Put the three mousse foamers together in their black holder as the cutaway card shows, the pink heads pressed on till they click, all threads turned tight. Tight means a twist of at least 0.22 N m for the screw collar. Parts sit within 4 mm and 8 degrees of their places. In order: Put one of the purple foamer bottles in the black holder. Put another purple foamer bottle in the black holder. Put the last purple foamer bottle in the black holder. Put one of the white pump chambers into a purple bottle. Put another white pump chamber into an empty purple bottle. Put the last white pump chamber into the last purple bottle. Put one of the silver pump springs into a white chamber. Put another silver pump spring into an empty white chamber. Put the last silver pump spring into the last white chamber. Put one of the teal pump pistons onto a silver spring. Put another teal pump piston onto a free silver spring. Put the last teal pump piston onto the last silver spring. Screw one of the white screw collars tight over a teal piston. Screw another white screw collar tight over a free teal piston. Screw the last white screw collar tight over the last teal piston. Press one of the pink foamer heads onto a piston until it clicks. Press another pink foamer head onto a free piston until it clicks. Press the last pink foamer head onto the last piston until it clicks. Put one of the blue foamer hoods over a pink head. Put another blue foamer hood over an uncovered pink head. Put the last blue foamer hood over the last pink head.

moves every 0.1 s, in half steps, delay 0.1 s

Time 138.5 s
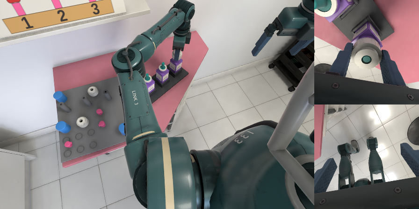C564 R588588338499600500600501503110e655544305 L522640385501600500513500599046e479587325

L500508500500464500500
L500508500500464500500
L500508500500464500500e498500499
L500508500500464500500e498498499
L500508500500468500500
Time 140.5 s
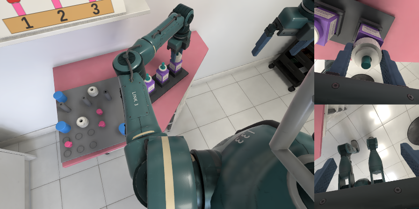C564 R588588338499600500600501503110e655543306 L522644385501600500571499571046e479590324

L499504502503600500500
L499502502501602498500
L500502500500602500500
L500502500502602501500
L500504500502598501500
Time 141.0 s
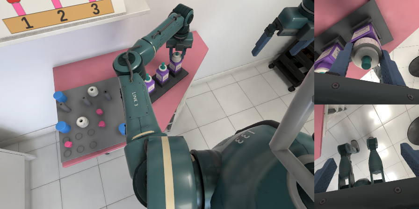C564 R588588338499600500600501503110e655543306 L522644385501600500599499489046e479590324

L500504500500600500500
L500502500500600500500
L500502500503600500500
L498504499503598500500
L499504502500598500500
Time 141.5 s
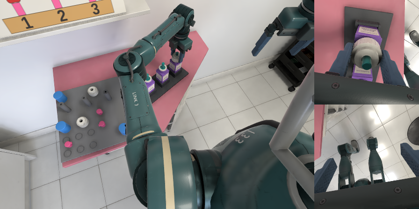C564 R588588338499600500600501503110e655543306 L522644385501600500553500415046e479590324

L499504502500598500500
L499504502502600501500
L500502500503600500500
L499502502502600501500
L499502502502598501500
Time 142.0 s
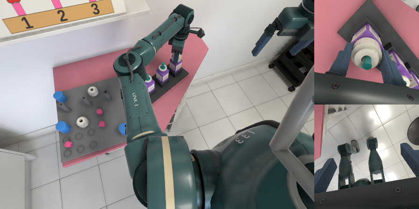C564 R588588338499600500600501503110e655543306 L522645385501600500468500405046e479591324

L499502502500598500500
L499504502501600498500
L499504502503600500500
L500502500503600500500
L500502500503600500500
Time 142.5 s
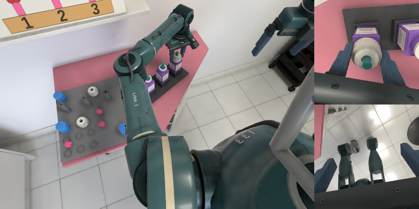C564 R588588338499600500600501503110e655543306 L522645385501600500403501474046e479591324

L500502500503600500500
L499504502500590500510
L500502503500556500508
L502502501
hold
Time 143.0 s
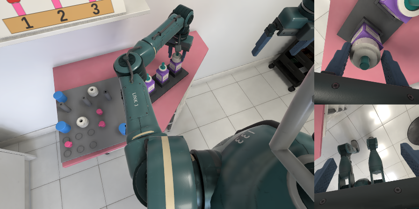C564 R588588338499600500600501503110e655543306 L522645385501600500409501541054e479591324

L500498500500490500500
L500498500500456500500
L500498500500422500500
L500498500498404499500
L500498500498400499500
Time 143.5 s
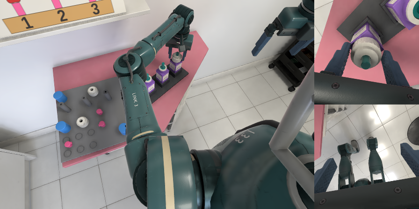C564 R588588338499600500600501503110e655543306 L522645385501600500400501506054e479592324

L500500500500400500500
L501502498499400502500
L500502500497400500500
L500500500498402499500
L500500500500402500500
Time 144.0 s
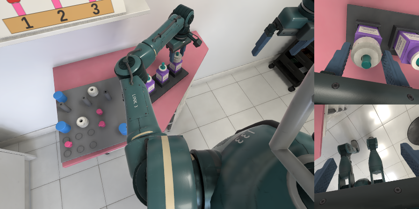C564 R588588338499600500600501503110e655543306 L522645385501600500427501432054e480594324

L500500500499400502500
L501500498497400500500
L500500500498400499500
L500500500500402500500
L500500500500400500500
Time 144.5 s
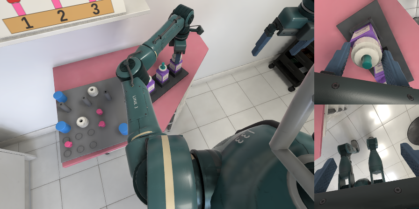C564 R588588338499600500600501503110e655543306 L522645385501600500507500400054e480596324

L501500498497400500500
L500502500497400500500
L500500500498402499500
L501500498500400500500
L500500500499402502500
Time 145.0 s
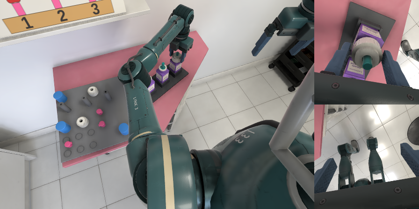C564 R588588338499600500600501503110e655543306 L522645385501600500583499444054e481599324

L500502500497400500500
L500500500498400499500
L501500498500400500500
L501500498499402502500
L500500500499402502500
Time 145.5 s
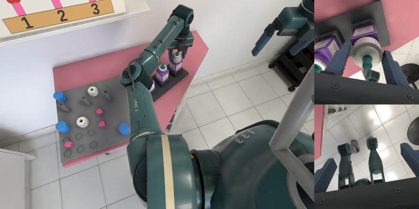C564 R588588338499600500600501503110e655543306 L522645385501600500596499529054e483602323

L500500500498400499500
L501502498498400499500
L502500501500400500500
L502500501499402502500
L500500500497400500500
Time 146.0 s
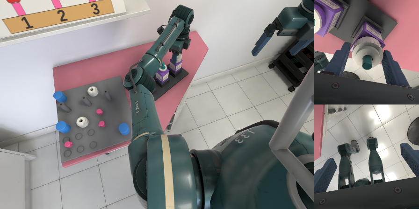C564 R588588338499600500600501503110e655543306 L522645385501600500537499593054e485605323

L500502500497400500500
L500500500499402502500
L501500498499406502487
L501500498500438500500
L500500500500474500500
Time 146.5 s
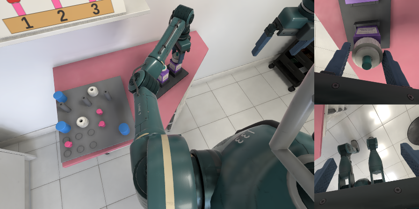C564 R588588338499600500600501503110e655543306 L522645385501600500452501588054e488609322

hold
L500502500
L500504500500500500492
hold
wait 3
L500506500500518500500
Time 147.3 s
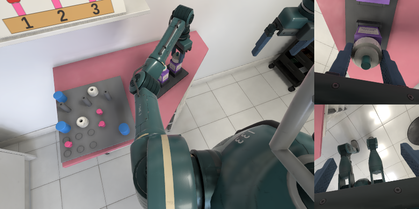C564 R588588338499600500600501503110e655543306 L522645385501600500442501581046e488609322

L500504500503554500500
L500504500503586500500
L500504500500598500500
L500504500500598500500
L500504500501598498500
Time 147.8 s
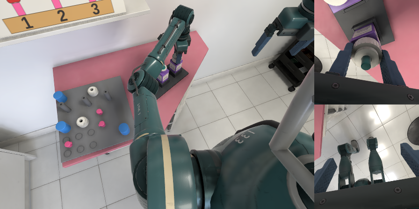C564 R588588338499600500600501503110e655543306 L522645385501600500497500600046e487608322

L499504502503598500500
L499504502503598500500
L500502500501598498500
L500502500501600498500
L502504501501598498500
